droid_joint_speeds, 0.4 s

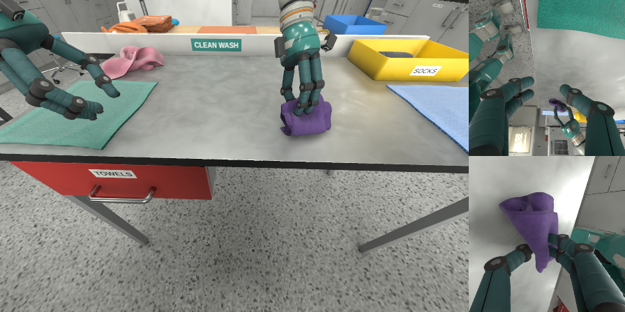R joints 93 32 -112 49 129 -93 -163, 468 -208 847, -54 -7 -84, -83 -12 55, 11, tips 0 -23 145, 12 6 147, -12 4 148. L joints 77 64 -80 89 125 -60 -165, 469 162 902, -12 -57 -82, 98 -21 0, 41, tips 0 29 146, 12 -28 147, -12 -28 147. Torso joints 483. Base. Head -10 48. Camera 186 -14 1037, 66 -12 -74, -17 -98 0

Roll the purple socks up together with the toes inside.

[0.03, 0.04, 0.01, 0.08, -0.02, 0.05, 0.03, 0.65, 0.000, -0.060, 0.009, 0.000, 0.088, 0.009, 0.000, 0.097, 0.010, 0.00, 0.00, 0.00, 0.00, 0.00, 0.00, 0.00, 0.68, 0.000, 0.000, 0.000, 0.000, 0.000, 0.000, 0.000, 0.000, 0.000, 0.000, 0.000, 0.000, 0.000, 0.00, 0.00]
